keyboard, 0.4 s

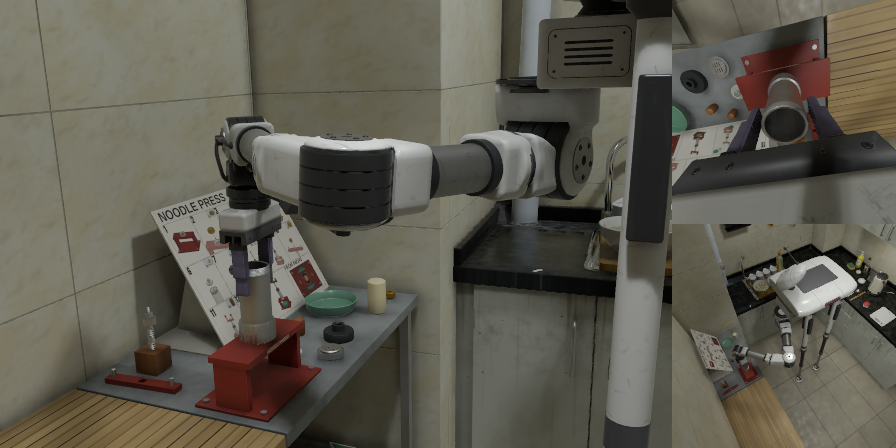R -139 317 980, 0 100 0, -39 0 -92, 62. Base. Camera 501, -1 23 97, 100 4 0

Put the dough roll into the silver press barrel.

> d1 r52 w3
